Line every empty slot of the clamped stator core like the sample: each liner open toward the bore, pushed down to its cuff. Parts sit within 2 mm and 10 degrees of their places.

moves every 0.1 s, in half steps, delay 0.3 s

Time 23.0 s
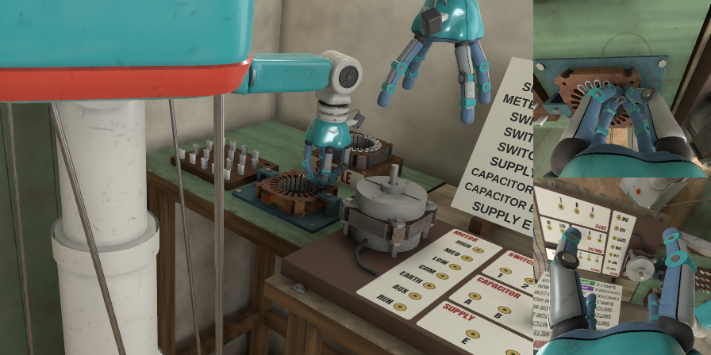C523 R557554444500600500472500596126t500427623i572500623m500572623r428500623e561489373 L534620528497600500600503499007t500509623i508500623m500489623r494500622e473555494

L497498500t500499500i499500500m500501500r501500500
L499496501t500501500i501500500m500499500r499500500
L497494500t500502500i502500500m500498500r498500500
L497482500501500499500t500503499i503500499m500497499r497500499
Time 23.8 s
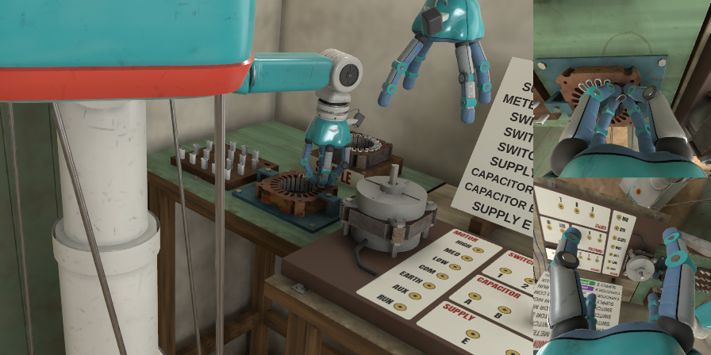C523 R558554444500600500472500596126t500427623i572500623m500572623r428500623e561489373 L534618528496600500600504499013t500513624i511500623m500486624r491500623e473556494

L499492499499548499500i496500501m500506500
L499498501500570500500t500494500i494500500m500507500r505500500
L499500501500582500500t500495500i494500500m500506500r505500500e481500539
L497502500500578500500t500495500i493500499m500506499r505500500
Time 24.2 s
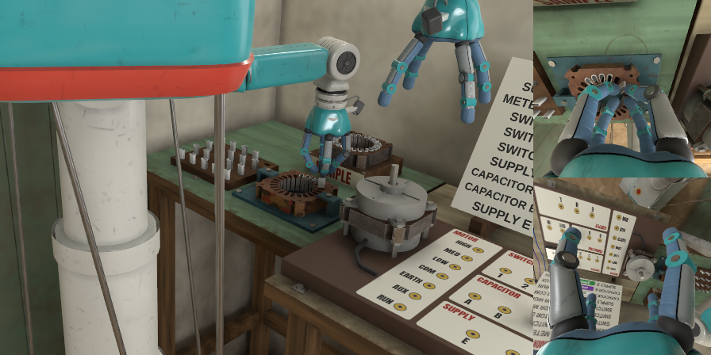C523 R558554444500600500472500596126t500427623i572500623m500572623r428500623e561489373 L534613528500600502600500495011t500512624i512500624m500487624r488500623e471556493

L497504500500562500500t500495500i494500499m500506499r506500500
L499504499500534500500t500495497i492500496m500508496r507500497
L499504499500512500500t500494497i491500496m500509496r508500496
L497506500t500493496i490500495m500509495r508500495
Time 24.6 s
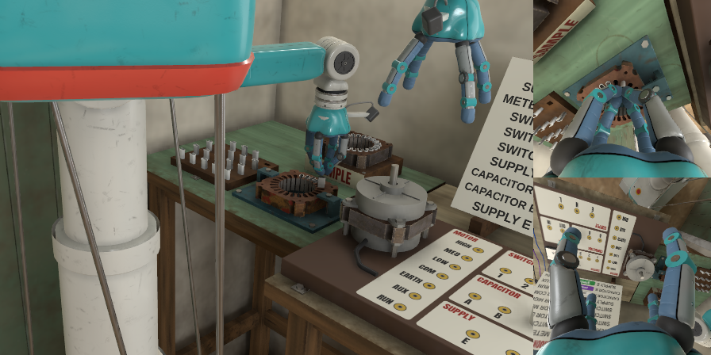C523 R558554444500600500472500596126t500427623i572500623m500572623r428500623e561489373 L534614529500600502582501443002t500507624i508500625m500492624r491500624e467557500

L497510500m500509496r508500496
L497512500
L496518498
L496524498t500494497
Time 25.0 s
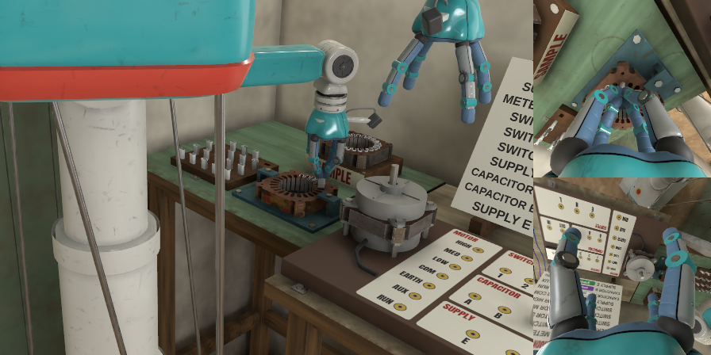C523 R558554444500600500472500596126t500427623i572500623m500572623r428500623e561489373 L534615528500600502572501431000t500506624i507500625m500493624r493500624e466556501

L497528500m500508496
L497528500t500480486i471500478m500527479r527500480
L497528500t500468472i457500454m500541456r541500457
L496530498t500463461i454500437m500544439r544500441
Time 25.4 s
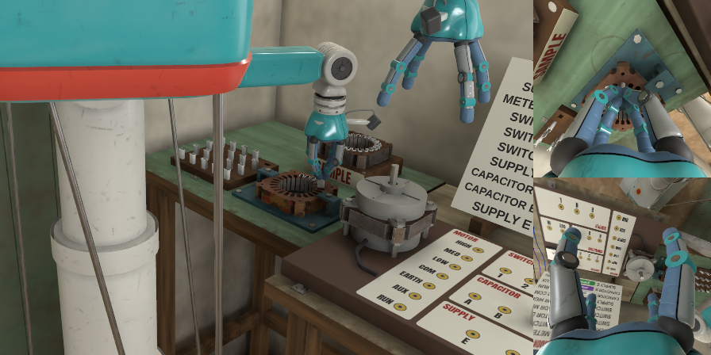C523 R557554444500600500472500596126t500427623i572500623m500572623r428500623e561489373 L534616528501600502572501431000t500506624i507500625m500494624r493500624e467556501

L494530500m500544440
L493526498m500543441
L493524498i456500439
Lr543500443
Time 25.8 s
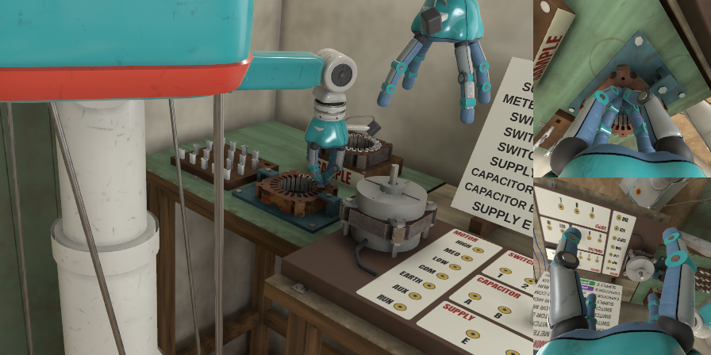C523 R557554444500600500472500596126t500427623i572500623m500572623r428500623e561489373 L535619528501600502572501431000t500505623i505500624m500496623r495500623e467556501

hold
Lt500464463
hold
L492522500
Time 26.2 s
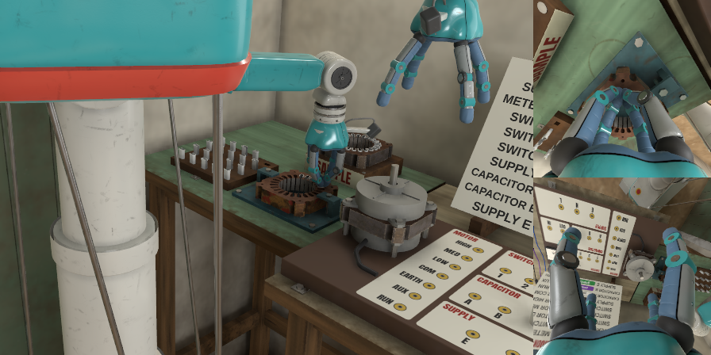C523 R557554444500600500472500596126t500427623i572500623m500572623r428500623e561489373 L535620528502600502572501431000t500504623i505500624m500496622r495500622e468556501

L492510500
L490496501t500465464i456500440m500543443r543500444
L489476502t500473475i462500458m500536461r536500461
L487460509t500493492i485500486m500513488r514500488
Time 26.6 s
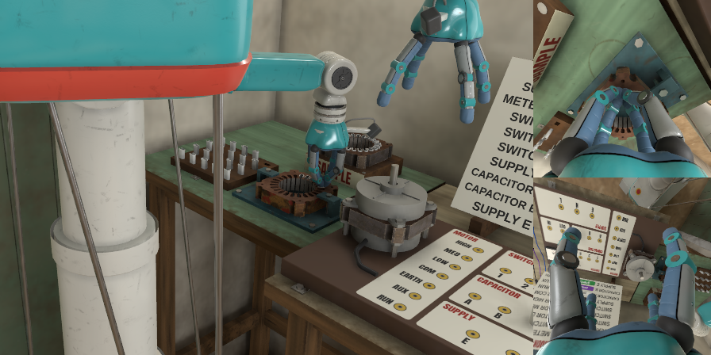C523 R557554444500600500472500596126t500427623i572500623m500572623r428500623e561489373 L535620528501600502572501431000t500504623i505500624m500496622r495500622e468556501

L476466530503500503500t500510500i508500499m500491500r492500500
L456486556505500506500t500511501i511500500m500489501r489500501
L438498584508500509500e464498544
L425498601511500509500r494500501
